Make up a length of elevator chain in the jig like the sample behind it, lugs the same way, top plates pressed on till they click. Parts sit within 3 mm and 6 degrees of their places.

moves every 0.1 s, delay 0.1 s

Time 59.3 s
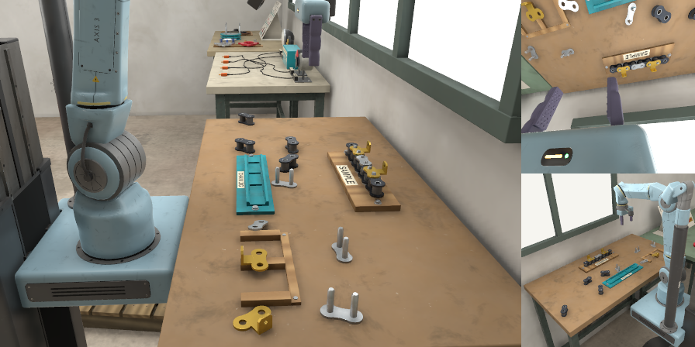C523 R516532452500600500496500600072e435480448

hold
R500503495500498500500
R500507488499495500500
R500513477499491501500
R500518468499487501497
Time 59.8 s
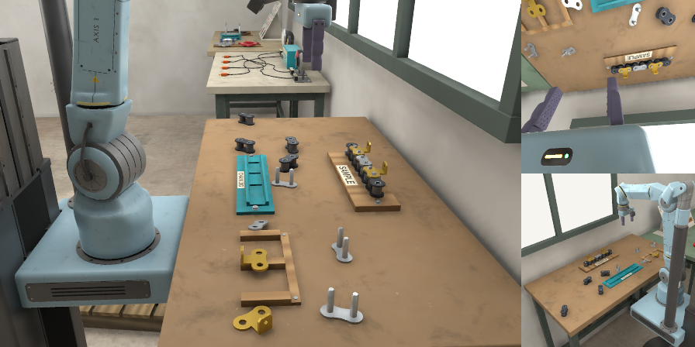C523 R517535447500600499488501599072e435480447

R500522460499483501500
R500524456498481501497
R501526455498481501500
R501526455498481501500
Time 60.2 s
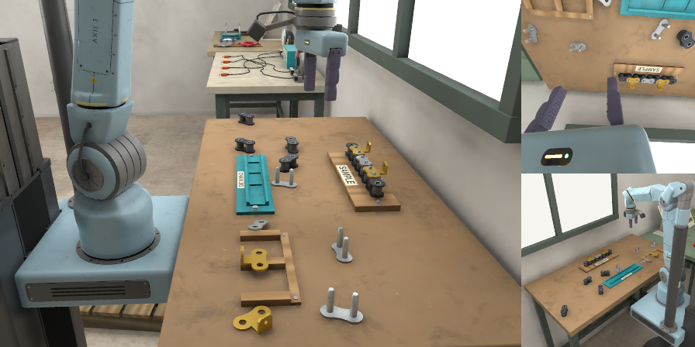C523 R517545429499600497462503592066e438480444

R500526454498481501500
R500526454498481501495
R500525454498481502500
R500525455498481502497
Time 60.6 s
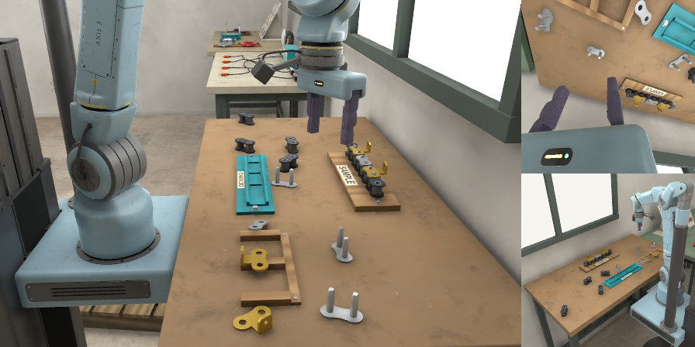C523 R517556408498600494437503577061e445482438

R501526455498481502500
R501526454498481502500
R501526454498481502500
R500526455498481502495
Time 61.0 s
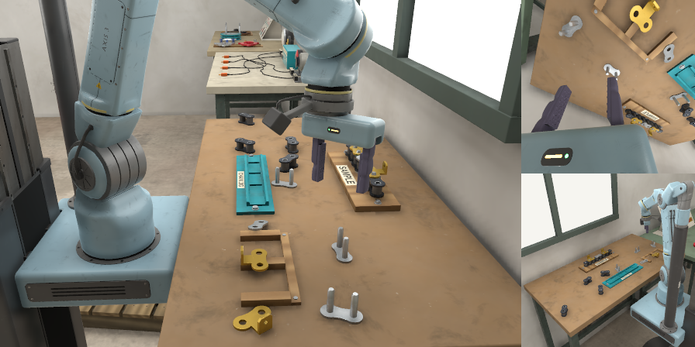C523 R517568388496599490417503556058e453485429

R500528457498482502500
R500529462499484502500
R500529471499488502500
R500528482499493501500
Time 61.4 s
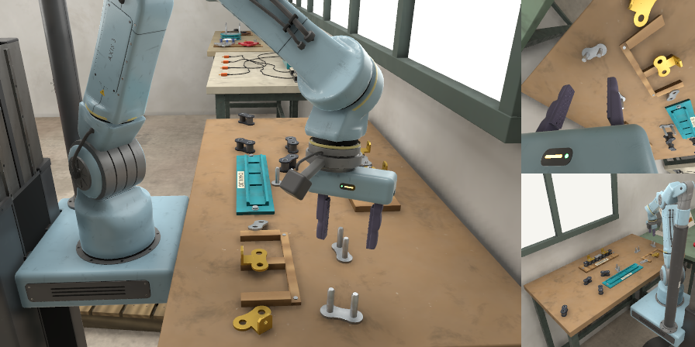C523 R517580372496599488406500535053e460491418

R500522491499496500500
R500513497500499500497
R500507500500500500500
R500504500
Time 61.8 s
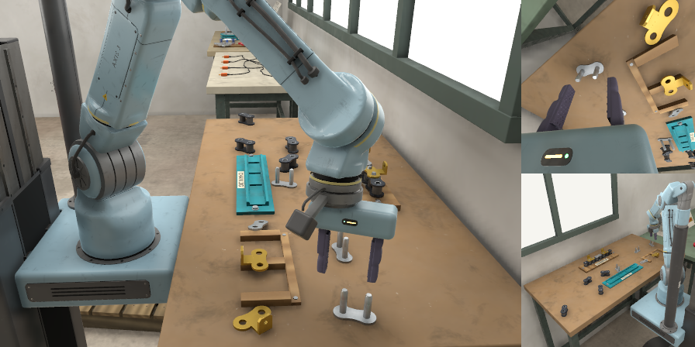C523 R517587370496599487405500532050e463493415

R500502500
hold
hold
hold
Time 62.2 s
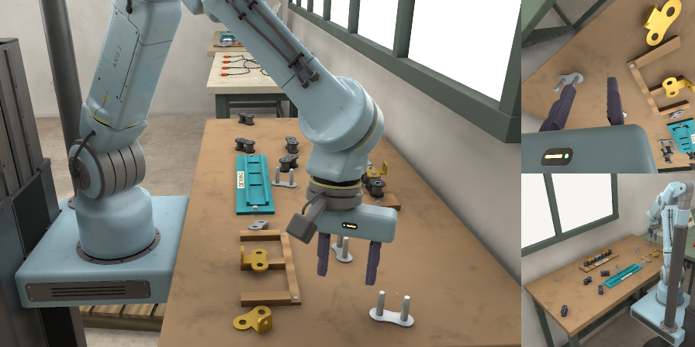C523 R517588370496599487405500531050e463493415

hold
R509498499
R519496498
R531494497
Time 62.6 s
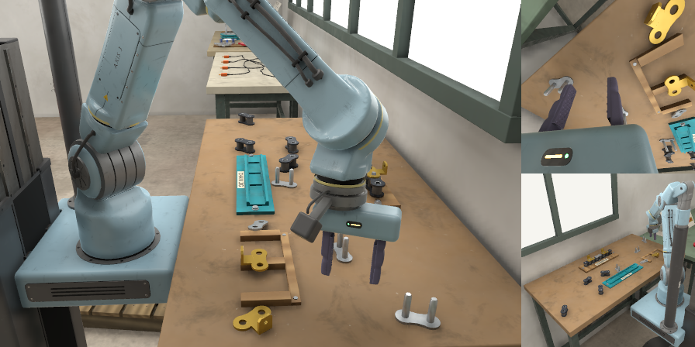C523 R521587369496599487405500532050e465495414

R538493497500499500500
R538496497
R532501497
R518505498
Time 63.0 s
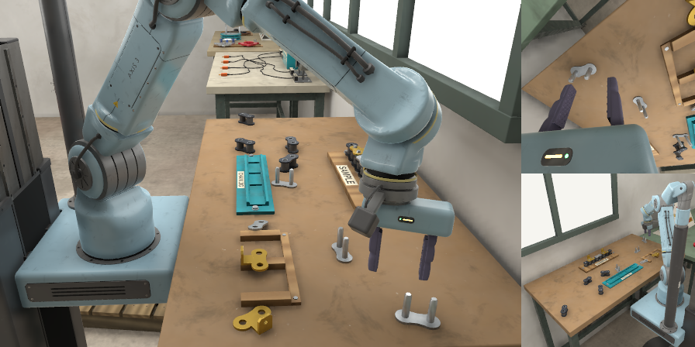C523 R536585368496599487405500531050e475501412

R506507499
R500505500
R500504500
hold
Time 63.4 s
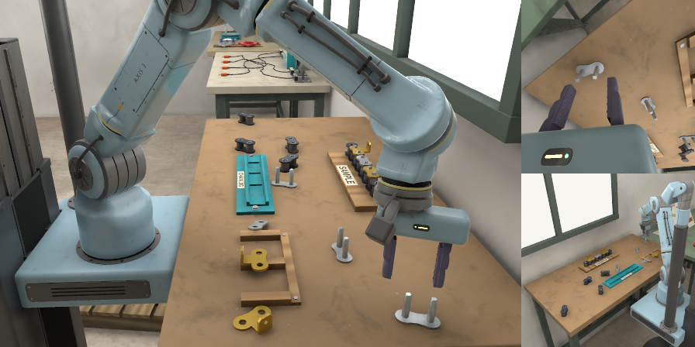C523 R538588368496599487405500531050e476503411

hold
R500500500
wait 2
R505506499
R510512498
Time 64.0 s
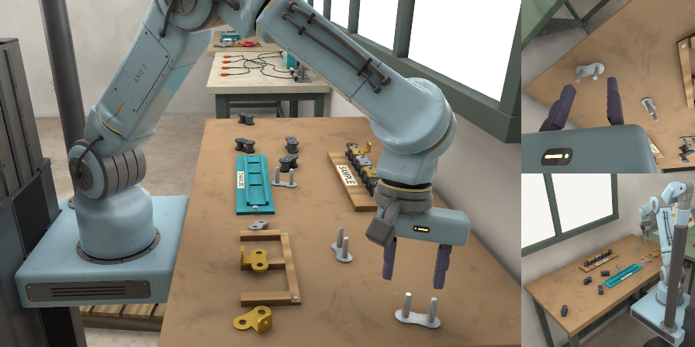C523 R539589367496599487405500531050e477503411

R510518498
R507519498
R504517499
R502512499500500500494
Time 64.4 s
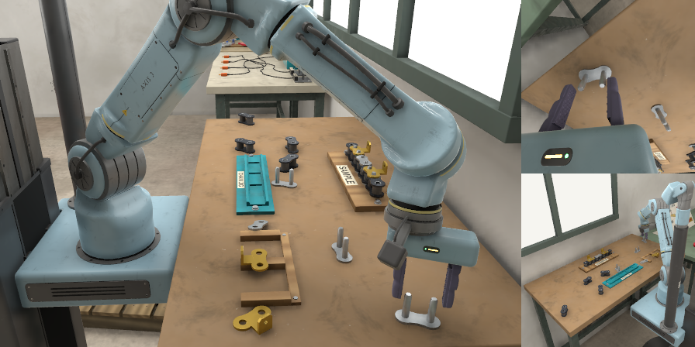C523 R542596367496599487405500531050e482508408

R501506500
R501502499
hold
hold
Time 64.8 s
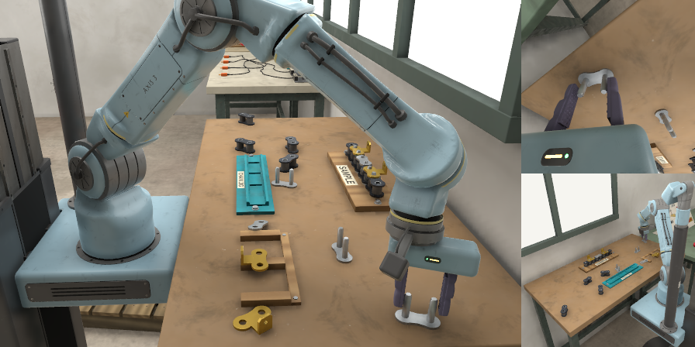C523 R543598366496599487405500531044e482509408

R500499500500500500487
hold
hold
hold
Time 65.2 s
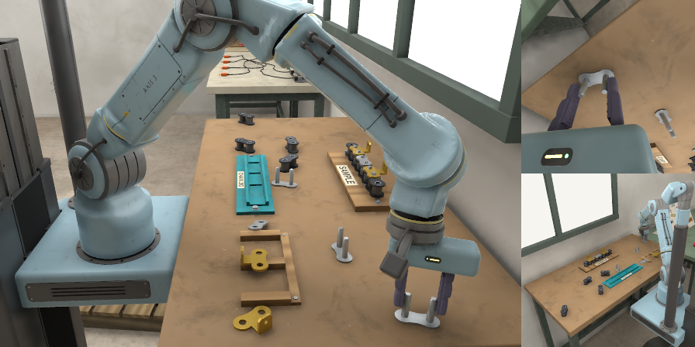C523 R543598366496599487405500531040e482509408

hold
hold
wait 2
R500491501
R499480503500501500500
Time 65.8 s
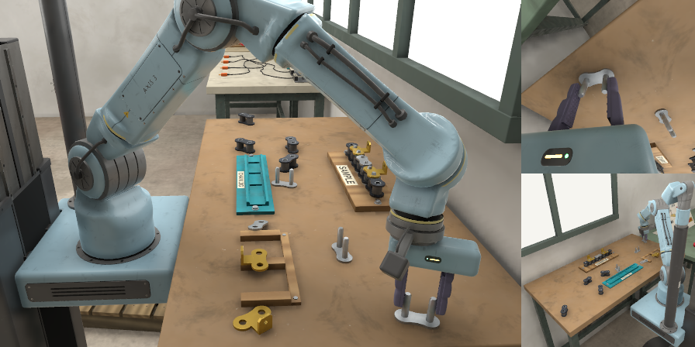C523 R542598366495599487405500531040e482508408

R493472514500504500500
R487471526501509501500
R481478539501514501500
R477488546501517502500
